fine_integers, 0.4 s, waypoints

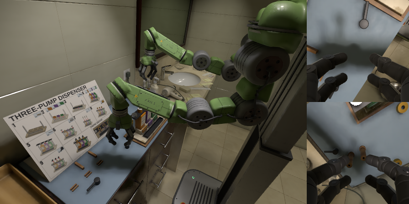R 611 -46 258, 7 -5 -100, 47 88 -1, 23, tips 18 -20 147, 18 20 146, -18 19 147, -18 -19 147. L 481 386 133, 1 0 -100, -90 -44 -1, 33, tips 19 24 146, 18 -24 147, -18 -25 146, -18 24 146. Base. Camera 150 773 650, 37 -77 -52, -87 -48 8
61103,-4616,25815,7483,29728,-441,2346,1843,-1994,14668,1842,1952,14629,-1842,1937,14681,-1842,-1942,14674,48058,38609,13252,-26602,16634,-62,3278,1867,2445,14640,1842,-2434,14671,-1842,-2465,14643,-1842,2418,14629,0,0,0

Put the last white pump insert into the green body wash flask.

67399,-17344,23017,9790,28304,-732,2349,1843,-2049,14672,1842,1942,14705,-1842,1945,14645,-1842,-1952,14638,48056,38561,13269,-26601,16641,-54,3263,1866,2474,14674,1842,-2475,14666,-1842,-2475,14638,-1842,2377,14631,-2,11,1
